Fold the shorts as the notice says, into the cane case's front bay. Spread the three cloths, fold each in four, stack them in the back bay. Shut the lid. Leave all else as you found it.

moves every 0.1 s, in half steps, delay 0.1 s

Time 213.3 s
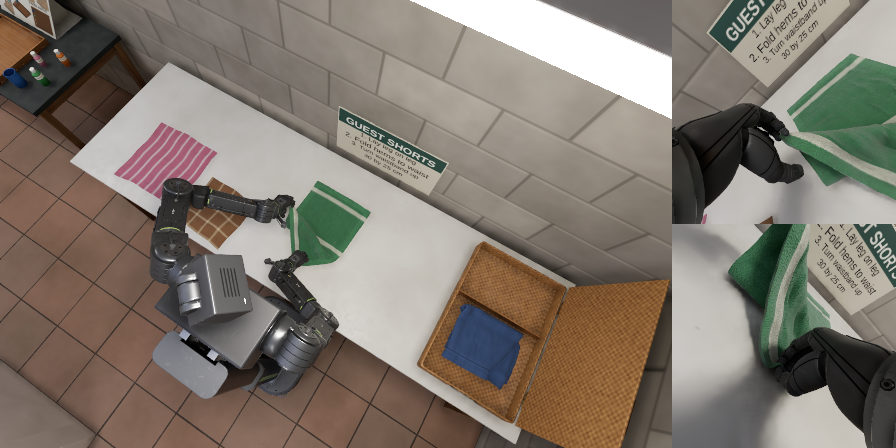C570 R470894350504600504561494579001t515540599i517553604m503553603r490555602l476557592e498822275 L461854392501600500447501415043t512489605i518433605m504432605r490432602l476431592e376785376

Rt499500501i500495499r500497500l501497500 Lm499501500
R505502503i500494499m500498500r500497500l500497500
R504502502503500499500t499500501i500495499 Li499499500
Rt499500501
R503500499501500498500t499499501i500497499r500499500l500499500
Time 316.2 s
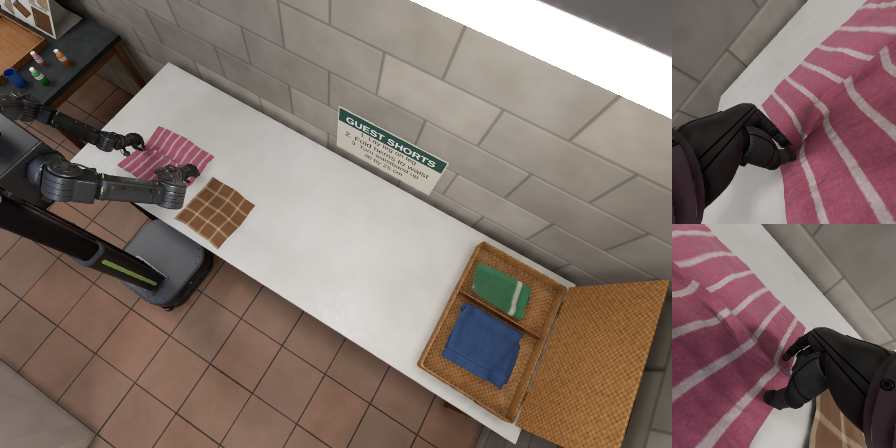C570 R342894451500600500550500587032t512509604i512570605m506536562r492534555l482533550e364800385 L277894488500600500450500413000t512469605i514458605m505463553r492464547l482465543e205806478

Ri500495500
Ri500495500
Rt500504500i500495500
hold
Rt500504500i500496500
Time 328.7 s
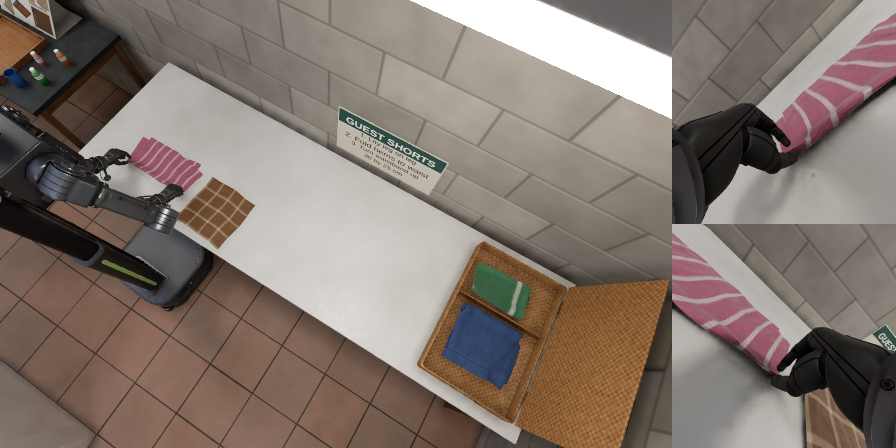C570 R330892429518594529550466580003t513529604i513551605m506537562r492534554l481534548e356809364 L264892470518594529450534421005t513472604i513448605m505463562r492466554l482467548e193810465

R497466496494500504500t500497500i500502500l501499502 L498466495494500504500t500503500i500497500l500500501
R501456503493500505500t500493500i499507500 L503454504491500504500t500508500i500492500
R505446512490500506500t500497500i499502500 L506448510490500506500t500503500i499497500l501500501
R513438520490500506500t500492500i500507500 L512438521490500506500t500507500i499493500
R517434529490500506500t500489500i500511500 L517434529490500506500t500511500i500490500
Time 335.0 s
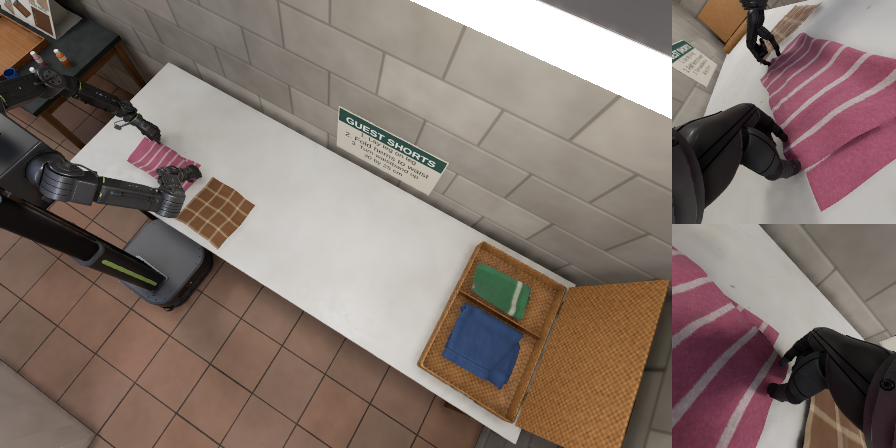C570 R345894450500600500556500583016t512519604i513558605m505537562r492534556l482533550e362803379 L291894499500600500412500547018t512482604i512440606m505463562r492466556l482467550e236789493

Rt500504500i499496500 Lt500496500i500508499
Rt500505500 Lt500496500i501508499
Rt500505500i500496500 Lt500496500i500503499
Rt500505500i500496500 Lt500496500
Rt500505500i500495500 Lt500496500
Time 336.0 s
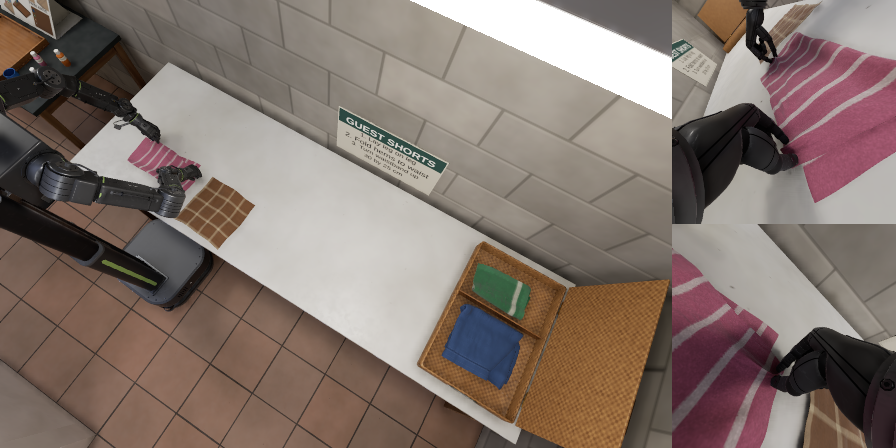C570 R345894450500600500556499583001t513529605i513548606m505537562r492534556l482533550e362803379 L290894499500600500412500547008t512474605i512444606m506463562r492466556l482467550e236789493

Rt500506499i501492498 Lt502486495i503515496m500500499r500500498l500500499
Rt500507500i501492498 Lt503475489i505526490m500500497l500500498
Rt501508497i502491497 Lt505470484i506529484r500500497
Rt502522491i504478490m500500498r500500498l500500498 Lt504475486i505524486m500500497l501500498
Rt504533482i507467481m500500497l501500498 Lm500500497r500500498l501500498
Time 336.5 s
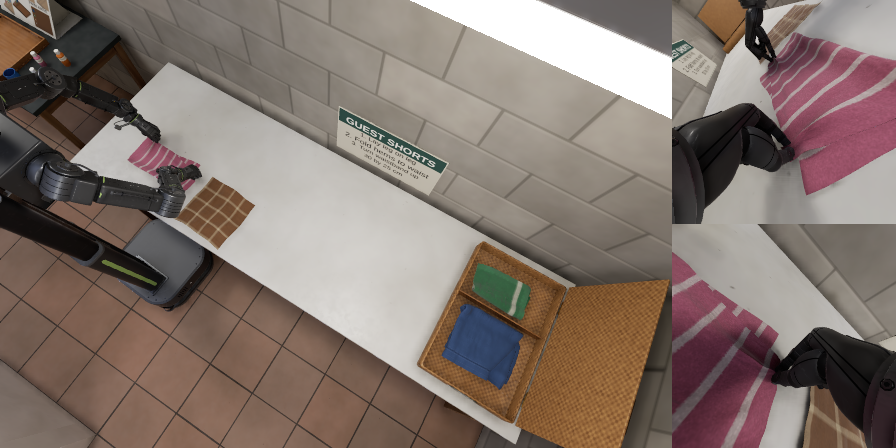C570 R345894450500600500556500583000t513532606i514544606m505537562r492534556l482533550e362803379 L291895499500600500412500547000t513465602i514453603m506463560r492466553l482467549e236789493

Rt504537479i507466477r500500497 Li505525486r500500498
Rm500500497l501500498 Lt504475486m500500497r500500498l500500498
Rr500500498 Lr500500498l500500498
Rm500500497r500500498l500500498 Li505526485m500500498r500500498
Rr500500498l500500498 Lt504475486m500500498r500500498l500500498
Rm500500497r500500498 Lm500500498r499500498
Rr500500498l500500498 Ll500499498
Rm500500498r500500498 Lm500499499r500499499
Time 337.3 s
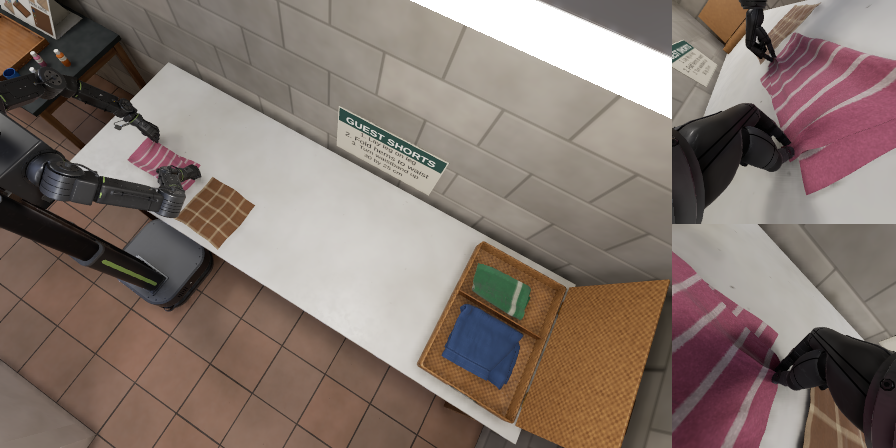C570 R345894450500600500556500583000t513533605i514544606m505537555r492534550l482533546e362803379 L291895499500600500412500547000t513464602i514452604m506463554r492466549l482467544e236789493

Rm500501498l500501498 Lm500499499r500499499
R500504496r500501498 L499500497r500499499l500499499
R500498496 L496490498r500499499
R498488495l500501499 L496478498
R496478494r499501499e513488500 L493462496t504475486r500499499
R494470495 L489450495
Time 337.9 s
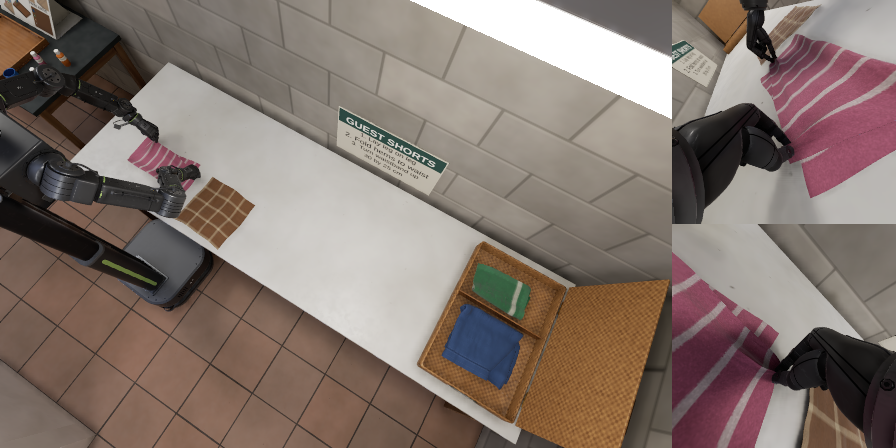C570 R345893450500600500556500583000t513533605i514544606m505538553r492534547l482535543e362803378 L290893499500600500412500547000t513464602i514452604m506462553r492464547l482465543e235788494

R490468493r499501500 L485446490
R487468494r500501500 L480446490
R484472492 L477448488t504475486
R482474491 L473450487
R478474491 L470454485
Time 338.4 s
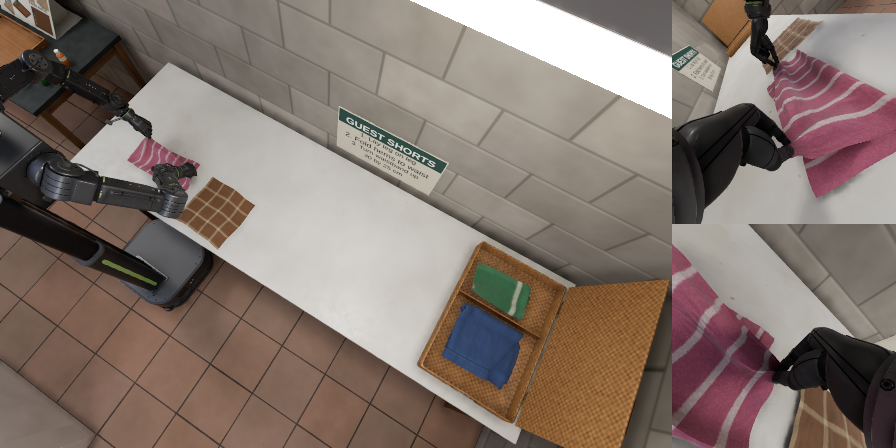C570 R343886449500600500556500583000t513533605i514544606m505538553r492536547l482535543e365800377 L287882497500600500412500547000t513463602i514452604m506462553r492464547l482465542e229777501

R475474492 L465456485
R474476494 L462460486i506527485
R473478496 L460464487
R475482496 L463472488
R479488498 L471480490i506528484
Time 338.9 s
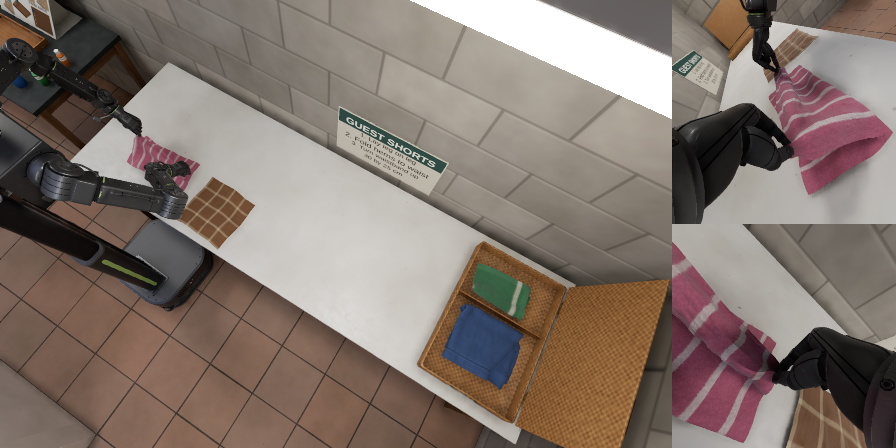C570 R338881448500600500556500583000t513533605i514543606m505538553r492536547l482535543e365800376 L280873494500600500412500547000t513463602i513452604m506462553r492464547l482465542e221767504

L482488496
Lt504474485
R499498497
R501498498
hold
L500500500
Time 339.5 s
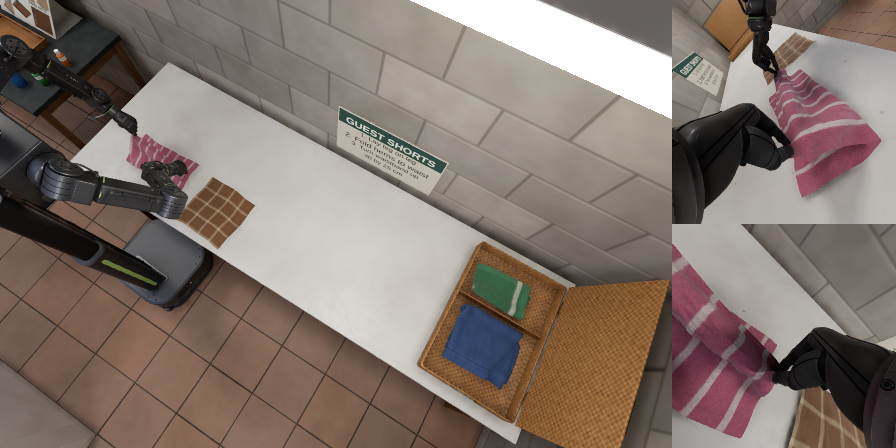C570 R335880448500600500556500583000t513533605i514543606m505538553r492536547l482535543e365801376 L277871493500600500412500547000t513463602i514452604m506462553r492464547l482465542e218765505

R503502504 L502506505
R506506510 L506514510
R510510516 L512524517
R511512519 L516532521
R512516521e496500522 L517536524
R512518521 L516538521
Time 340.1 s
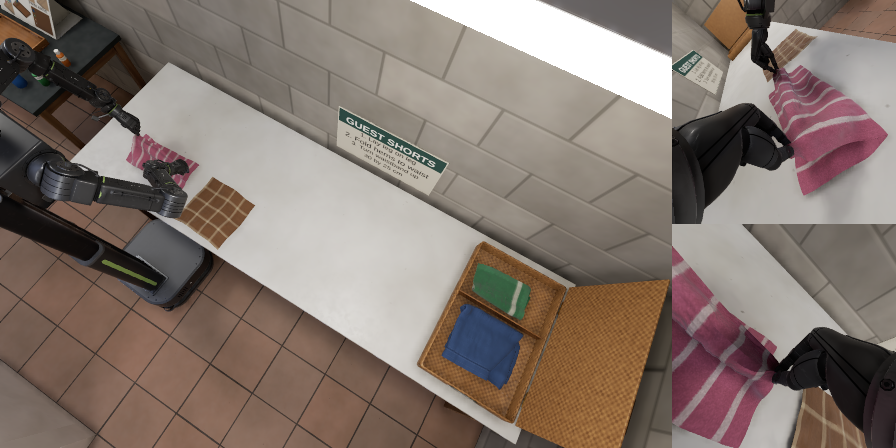C570 R337882450500600500556500583000t513533605i514543606m505538553r492536547l482535543e364801378 L279874496500600500412500547000t513463602i514452604m506462553r492464547l482465542e220768504

R510520521 L515538519
R509520518 L513538518
R508522515 L514540516
R508524515 L513542515
R509526513 L513544511
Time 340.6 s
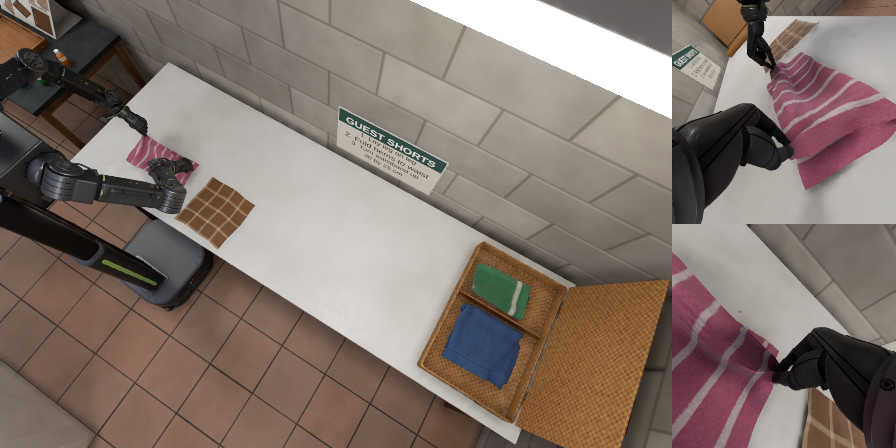C570 R339886455500600500556500583000t513533605i514543606m505538553r492536547l482535543e363802382 L282883501500600500412500547000t513463602i514452604m506462553r492464547l482465542e226777501

R508526511 L509542509
R505524507 L506536505
R503518504 L504526502
R499510502 L502514501
hold
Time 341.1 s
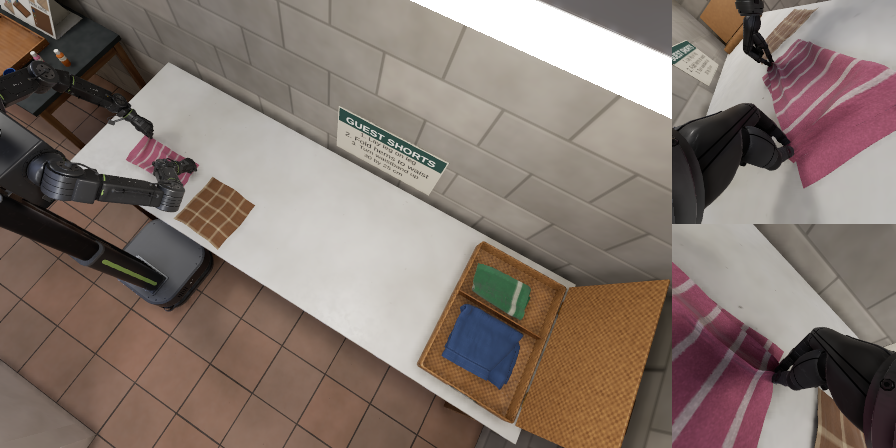C570 R341892457500600500556500583000t513533605i514543606m505538553r492536547l482535543e360804384 L284892503500600500412500547000t513463602i514452604m506462553r492464547l482465542e230786496

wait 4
Rt505535480i508466478
Rt503524488i504477487m500499502r500500501l500500501 Lt503485492i504518491m500500502r500501501l500500501
Rt501500497i501501498m500499506r500499503l501499505 Lt500506500i500499499m500501504r500501503l500501503
Rt500482499i498521500m500500506r500498507l500499504 Lt500522502i499484501m500502507r500502507l501502506
Rt500479499i498523499m500500505r500499504l501498505 Lt500524502i499481501m499501507r500501505l500501504
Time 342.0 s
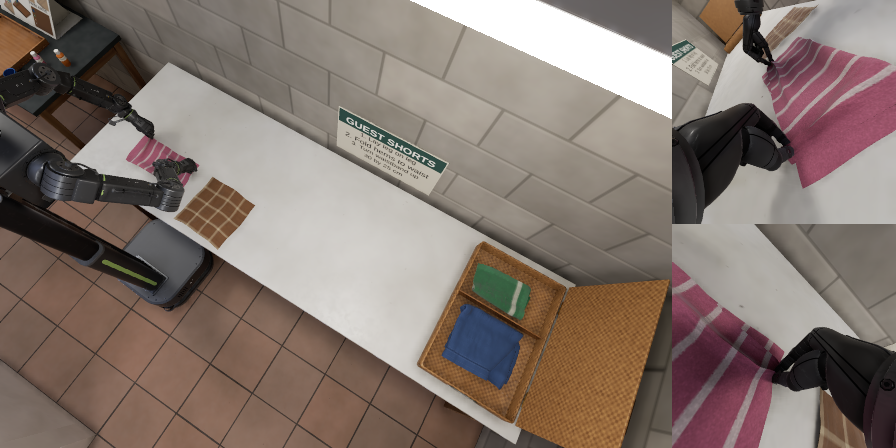C570 R341892457500600500556500583000t513533605i514544605m505537556r492535548l482534544e359805385 L285893503500600500412500547000t513464602i514452604m506462554r492465548l482465543e231787495

Rt500481500i498520500m500500504l500499503
Rt500492500i500507500r500500502 Lt500508500i500494500m500499503r500500502l500500501
Ri500501500l500500501 Lt500502500i500499500l500500501
Rl500500501 Lm500500501r500500502l500500501
Rt500501500i500499500r500500502 Lr500500502l500500501
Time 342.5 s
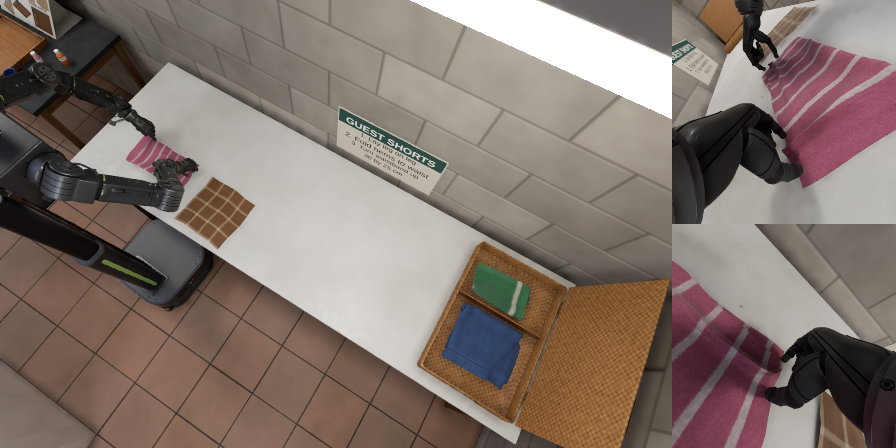C570 R341892457500600500556500583026t513512604i513566605m505537562r492534554l482533550e359805385 L285893503500600500412500547026t513487604i513434605m505463562r492466554l482467548e231787495

R501498498t500498500i500502500r500500501 L499496497t500502500i500498500l501501502
R501486498t500496500i500504500 L499486497t500504500i500496500
R499472497 L499472497e485480513
R498458499500498500500 L498458499500496500500e472470520
R497452496503496499500 L499450497499488497500e465462521
R497450496505494498500 L498448495498478495500
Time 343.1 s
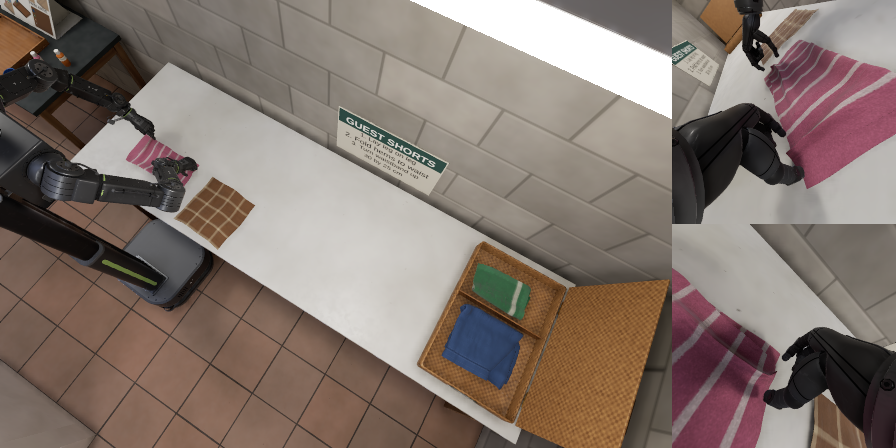C570 R341889457500600500556500583031t513509604i513569605m505537562r492534555l482533550e361803384 L285889503500600500412500547031t513491604i513430605m505463562r492466556l482468550e228784497

R496452494506494496500 L497452492497470492500
R496456491507492495500e520482487 L496456487498466490500
R494460490507492495500e520484487 L496460482498464490500
R492464489509492496500e516486486 L495462478498464490500
R493466487509492496500e513488482 L495464473498464490500
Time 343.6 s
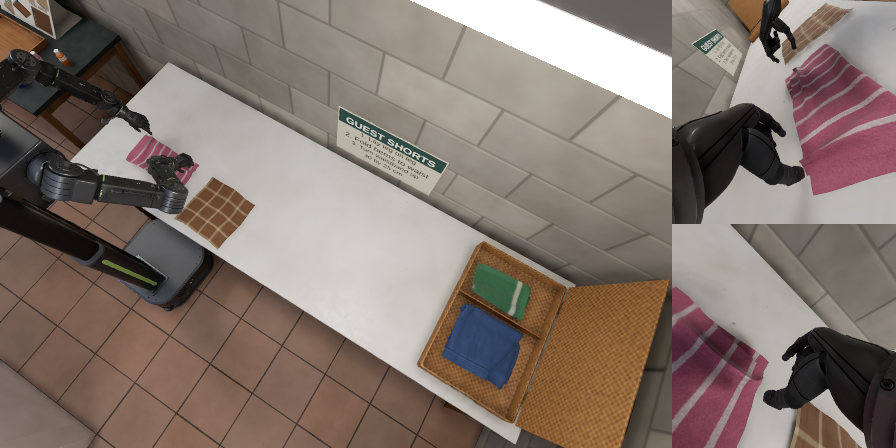C570 R340879456503600505552494585032t513509604i513570605m505537562r492534555l482533550e366799380 L284879501505600500404505527032t513491604i513430605m505463562r492466556l482468550e217777501

R492470485509492496500e512490481 L495470469498464490500
R490476484509492496500 L495474466498466490500
R492484485506494496500 L495482470497470492500
R493490487505494498500 L495488478499478493500
hold
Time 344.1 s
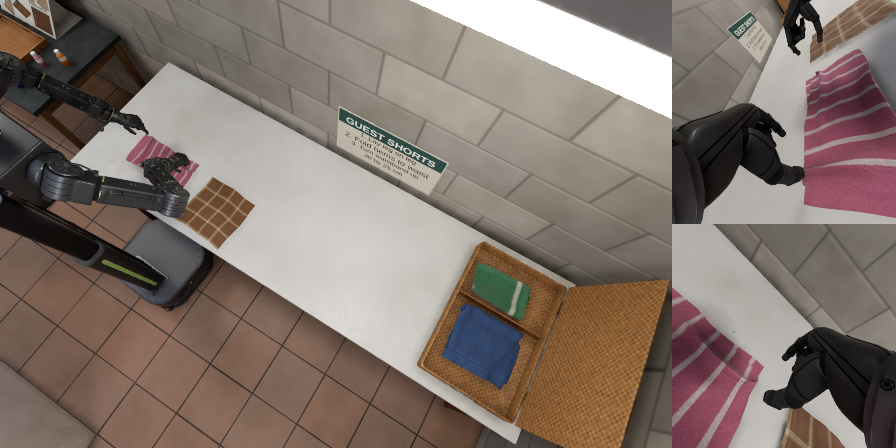C570 R338873454506599511546487588032t513509604i513570605m505537562r492534555l482533550e368797376 L284873495512599500401512501032t513491604i513430605m505463562r492466556l482468550e204779498

L499498493499494497500
hold
hold
hold
R498502504498502499500t500504500i500497500 L499504502501508503500t500496500i500503500
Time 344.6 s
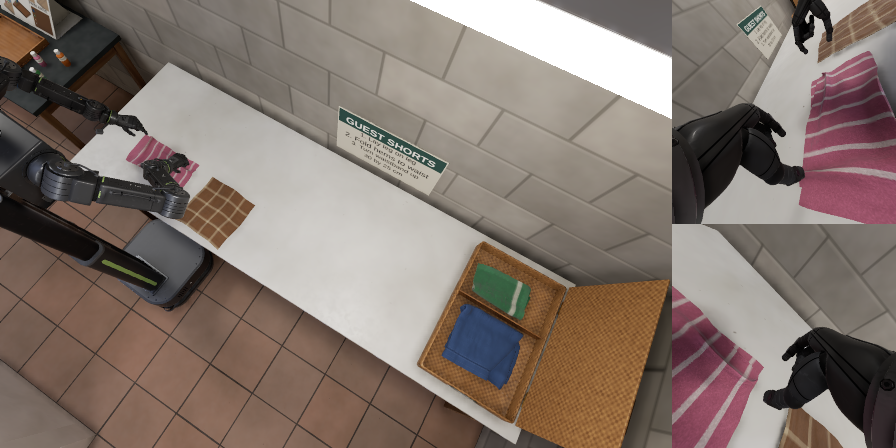C570 R338872453506599512545486588032t513509604i513570605m505537562r492534555l482533550e368797375 L283872494514599500401514495032t513491604i513430605m505463562r492466556l482468550e200781496

R496508509497504501500t500510500i500491500 L500510509503516504500t500490500i500509500
R495516515495504502500t500513500i500488500 L503516517502526505500t500487500i500512500
R496522518494506504500t500511500i500488500 L503522521501530507500t500489500i500512500
R496526518491506504500t500501500i500497500 L505526522502534510500t500498500i500503500
R496530516491506504500t501512497i502487497m500500499r500500499l501500499 L504530520504534511500t501488497i502513497m500500498r500500498l500499498
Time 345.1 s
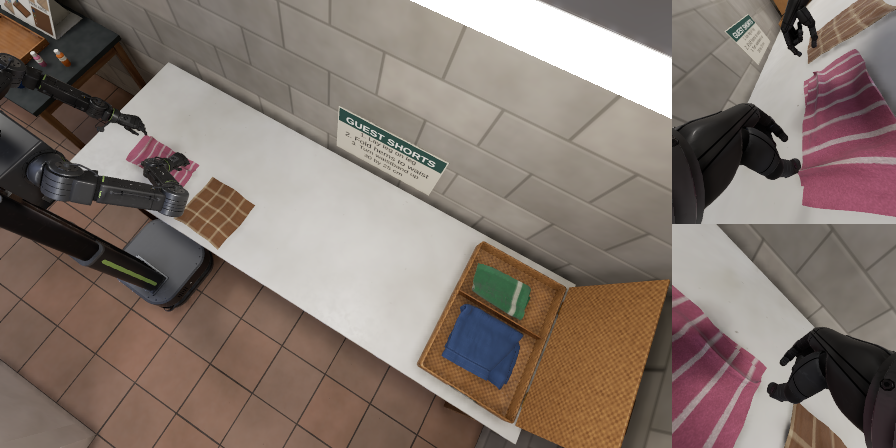C570 R337875455505599510547489587014t513521604i513558605m505537562r492534555l482533550e367798378 L284875496511599500401511508014t513480604i513441605m505463562r492466556l482468550e206779499

R496532512491506504500t500502500i500497500m500500501r500500501l501500500 L504532515504536511500t500498500i500503500m501500500r499500500l500499500
R496534509491506504500t500502501m500500501r500500501 L503534513504536511500t500498501m500500501
R496534507493506505500t500502500i500498500m500500501r499500500 L502534510501536512500t500497499i500503499m500500501r499500500
R497536505493506505500t501516495i502484494m500500497r500500498l500500498e483510525 L502536505502534510500t502483494i503517494m500500498r500500498l500500498
R499540502t500502500i500498500m500500499r500500499l499500500 L501540503501524507500t500498500i500501500m499500500r501500500l500501500
